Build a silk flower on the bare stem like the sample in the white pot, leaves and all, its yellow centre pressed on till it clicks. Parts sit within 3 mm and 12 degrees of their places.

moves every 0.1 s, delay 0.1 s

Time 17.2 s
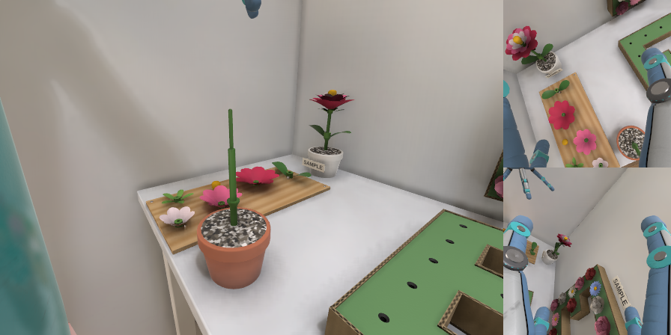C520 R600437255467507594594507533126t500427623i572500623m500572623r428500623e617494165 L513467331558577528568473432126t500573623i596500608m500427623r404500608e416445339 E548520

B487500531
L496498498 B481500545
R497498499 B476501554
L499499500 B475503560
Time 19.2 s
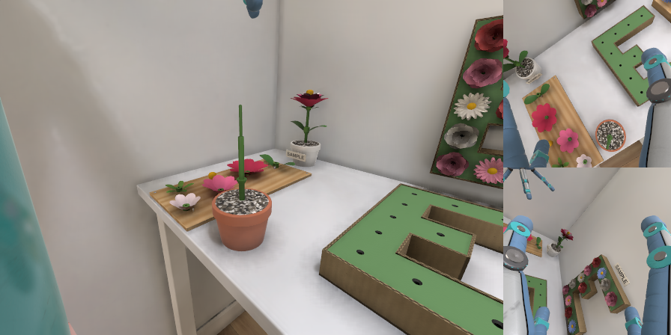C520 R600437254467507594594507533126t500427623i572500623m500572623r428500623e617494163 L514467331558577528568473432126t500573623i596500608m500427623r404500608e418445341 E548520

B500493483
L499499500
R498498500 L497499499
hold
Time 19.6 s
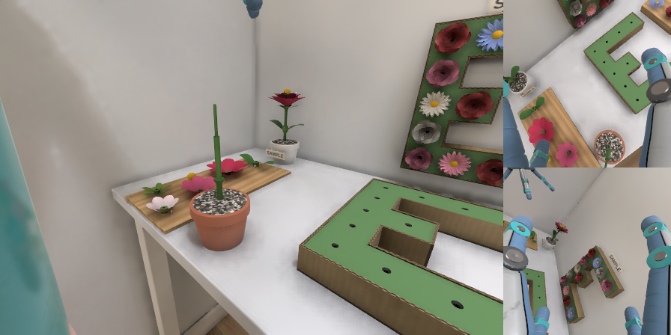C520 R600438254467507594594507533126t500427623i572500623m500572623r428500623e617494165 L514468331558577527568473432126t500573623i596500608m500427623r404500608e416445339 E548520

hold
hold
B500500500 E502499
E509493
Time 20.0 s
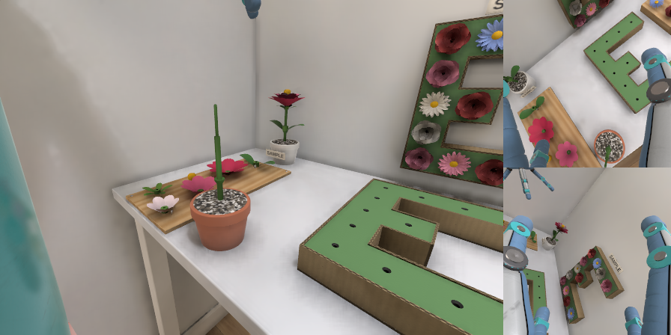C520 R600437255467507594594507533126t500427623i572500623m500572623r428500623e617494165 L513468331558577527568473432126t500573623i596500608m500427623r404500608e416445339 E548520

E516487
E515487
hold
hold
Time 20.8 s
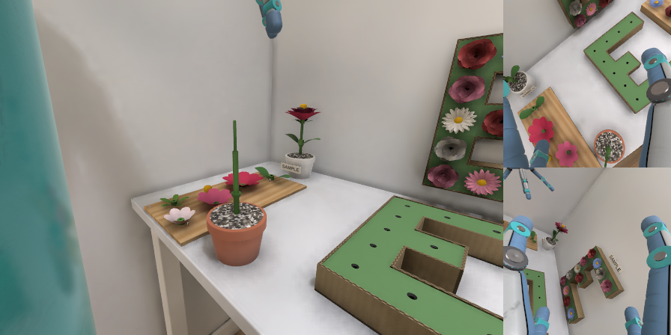C517 R601439248473507596596507527126t500427623i572500623m500572623r428500623e613496158 L520469330560577524564473428126t500573623i596500608m500427623r404500608e423446344 E552517

L499507508501504502500t500497500m500503500
L498517519501508505500t500489500m500511500
L497526528502512508500t500488500m500512500
L498531532502514509500t500490500m500511500
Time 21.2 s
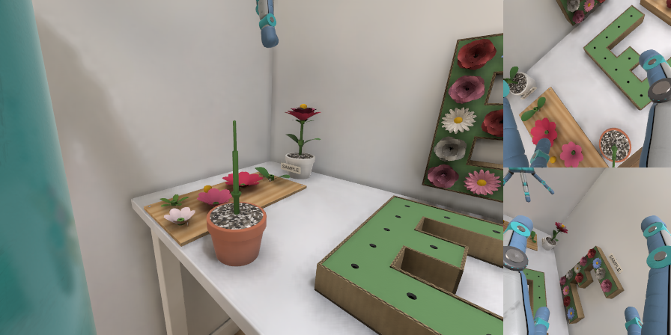C517 R601439248473507596596507527126t500427623i572500623m500572623r428500623e613496158 L520473334558579521560476424123t500568624i596500608m500432624r404500608e421448344 E552517

L498533535502515509500t500493500m500511500
L498533535502516509500t500495500m500511500
L497533535503516510500t500495500m500511500
L497533535503516510500t500494500m500511500
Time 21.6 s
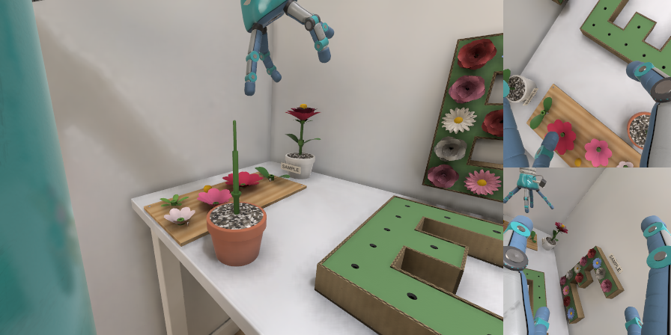C517 R601439248473507596596507527126t500427623i572500623m500572623r428500623e614496158 L519489350549587510541486410094t500556624i596500608m500448624r404500608e421453345 E552517

L498533534503516510500t500493500m500511500
L498533534503515509500t500492500m500512500
L498533534503515509500t500492500m500512500
L498534534502516510500t500492500m500512500
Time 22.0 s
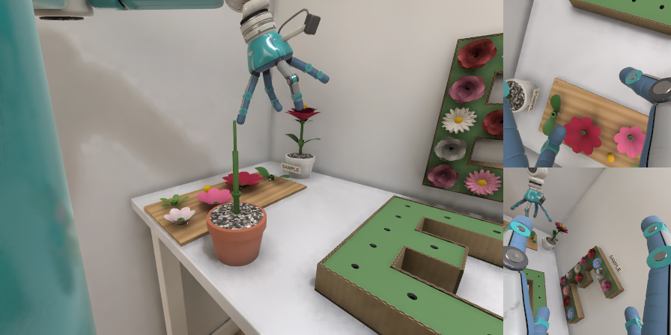C517 R601439248473507596596507527126t500427623i572500623m500572623r428500623e613496158 L518505366538593503521495402073t500547624i596500608m500461624r404500608e428459350 E552517

L498533535502516510500t500492500m500513500e525514510
L498533535503515510500t500488500m500512500
L498532534503515509500t500487499m500506499
L497534533503516509500t500487499m500505499
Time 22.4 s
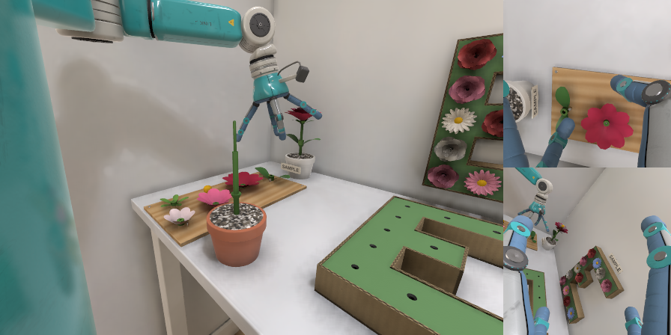C517 R601439248473507596596507527126t500427623i572500623m500572623r428500623e613496158 L517520381523597499498499400046t500535624i596500608m500475624r404500608e439466354 E552517

L498533534503516509500t500495499m500506498
L498533534503515510500t500488495i497500503m500521490r503500503
L498531532503514509500t500496500i501500500m500500501r499500500
L498528529502514508500
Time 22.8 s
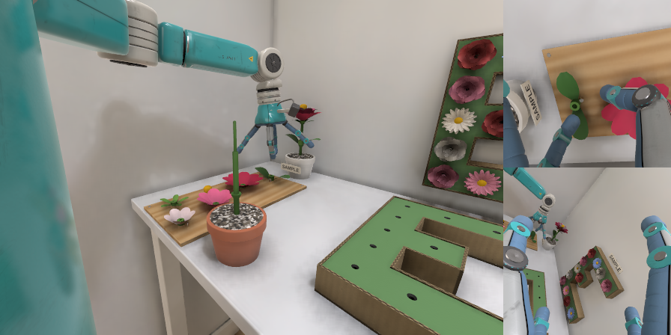C517 R601439248473507596596507527126t500427623i572500623m500572623r428500623e613496158 L516534394511599498477500403027t500524622i596500609m500484621r404500609e450473355 E552517

L498521523502511507500t500503502m500494503
L499513515502507505500t500500501m500495501
L498505508
hold
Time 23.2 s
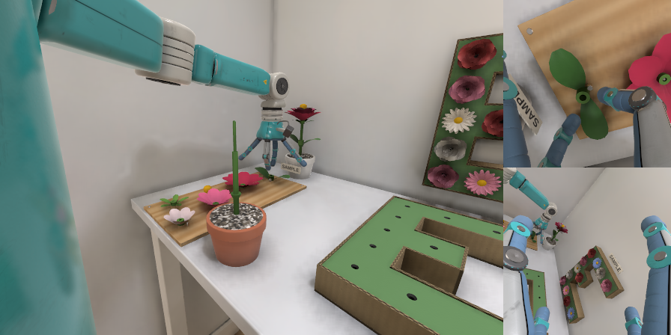C517 R601439248473507596596507527126t500427623i572500623m500572623r428500623e613496158 L516544404500600499461499408029t500523623i595500609m500481622r405500609e464480354 E552517

hold
L500498499
L500500500
L501506501500499500500
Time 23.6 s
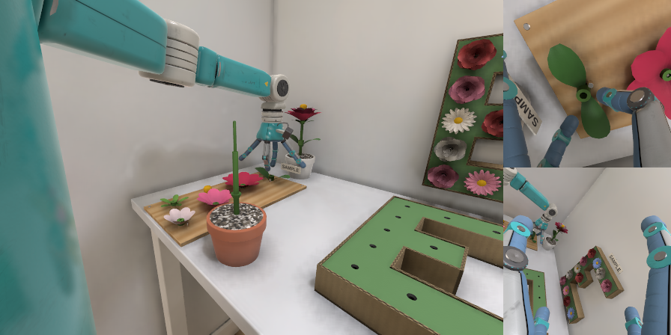C517 R601439248473507596596507527126t500427623i572500623m500572623r428500623e613496158 L516545405500600500461500408031t500522623i595500610m500478623r405500610e465480354 E552517

L503513502500498500500
L502514501501498500500
L500511500
L499508500
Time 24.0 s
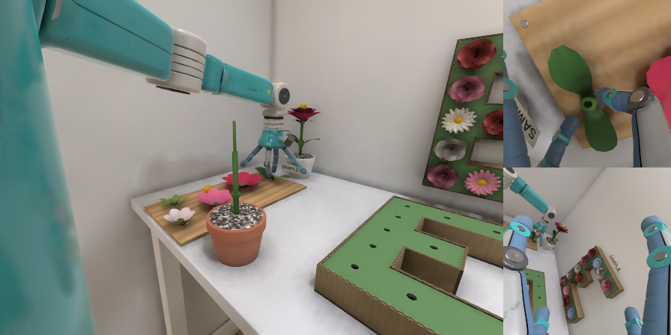C517 R601439248473507596596507527126t500427623i572500623m500572623r428500623e613496158 L517551406500600500463500407031t500522623i595500610m500478623r405500610e468484353 E552517

L499507499
L500504499
hold
hold
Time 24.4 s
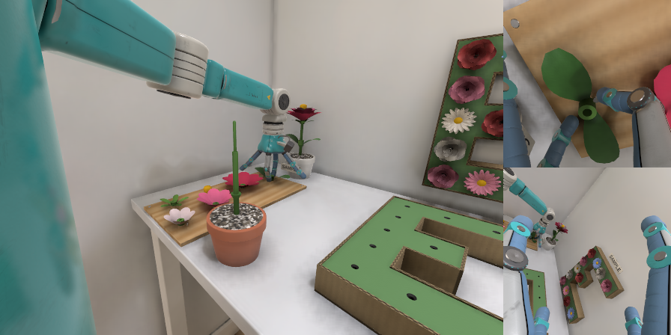C517 R601439248473507596596507527126t500427623i572500623m500572623r428500623e613496158 L517553406500600500463500407031t500522623i595500610m500478623r405500610e469485353 E552517

hold
Li501500499m500504500r499500499
Lm500508500
Lt500496498i500500499m500504498r500500499
Lt500496499i499500501m500502498r501500501
Lt500494499i498500502m500502499r502500502
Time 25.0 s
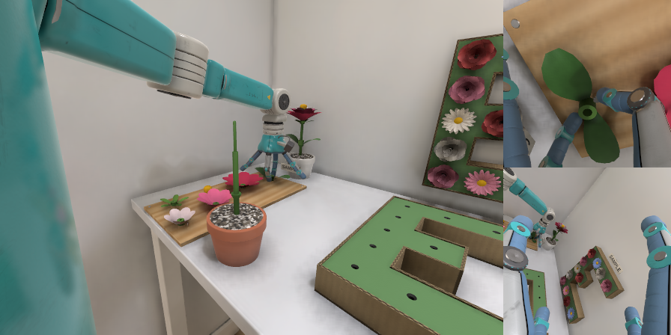C517 R601439248473507596596507527126t500427623i572500623m500572623r428500623e613496158 L517553406500600500463500407025t500521623i593500612m500483621r407500612e469485353 E552517

Li498500501m500502500r502500501
hold
Li499500501r501500501
Li496500503r504500503
hold
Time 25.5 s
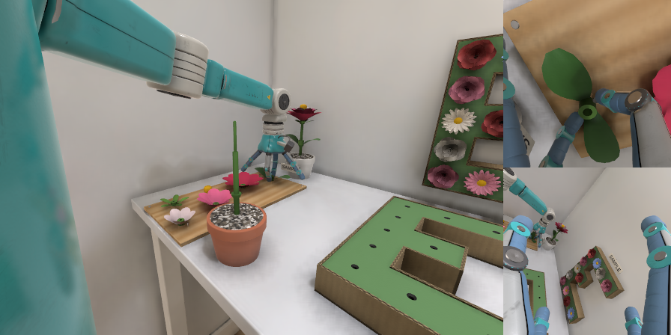C517 R601439248473507596596507527126t500427623i572500623m500572623r428500623e613496158 L517553406500600500463500407022t500520623i591500613m500485622r409500613e469485353 E552517

Li498500501r502500501
Li499500501r501500501
Li499500501r501500501
hold
Li501500499r499500499
hold
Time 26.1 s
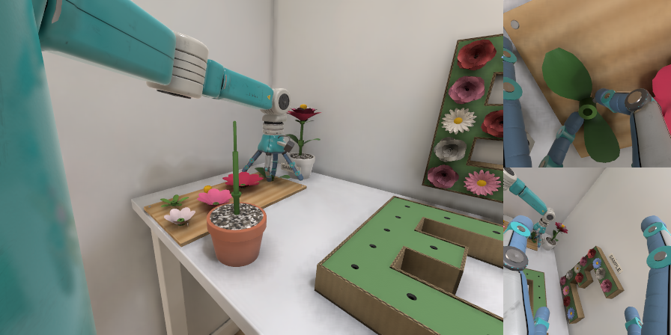C517 R601439248473507596596507527126t500427623i572500623m500572623r428500623e613496158 L517553406500600500463500407022t500520623i587500616m500485622r413500616e469485353 E552517

Li501500499r499500499
Li499500500r501500500
Li498500501r502500501
hold
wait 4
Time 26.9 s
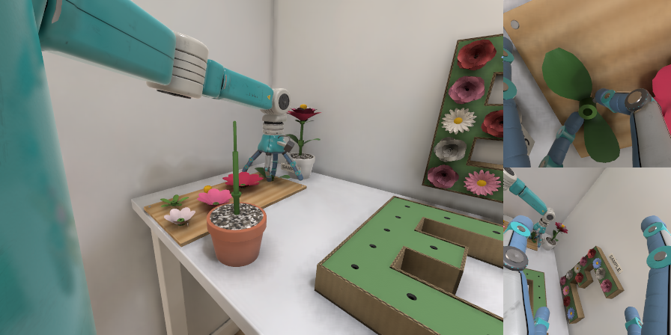C517 R601439248473507596596507527126t500427623i572500623m500572623r428500623e613496158 L517553406500600500463500407022t500520623i587500616m500485622r413500616e469485353 E552517

hold
hold
hold
hold
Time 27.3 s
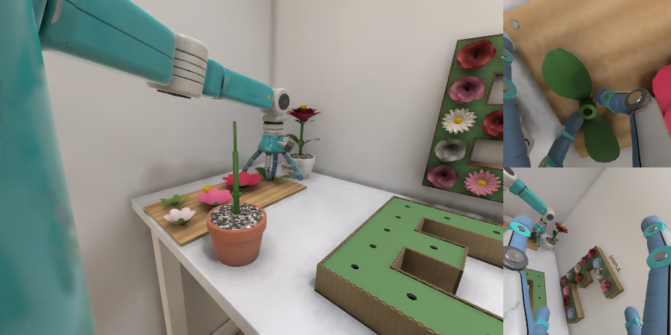C517 R601439248473507596596507527126t500427623i572500623m500572623r428500623e613496158 L517553406500600500463500407022t500520623i587500616m500485622r413500616e469485353 E552517

hold
hold
hold
hold
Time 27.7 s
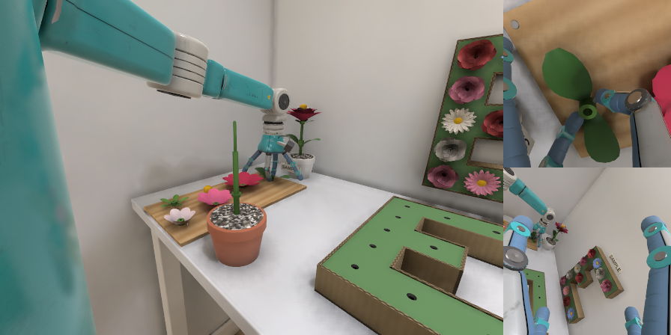C517 R601439248473507596596507527126t500427623i572500623m500572623r428500623e613496158 L517553406500600500463500407022t500520623i587500616m500485622r413500616e469485353 E552517

hold
hold
hold
hold
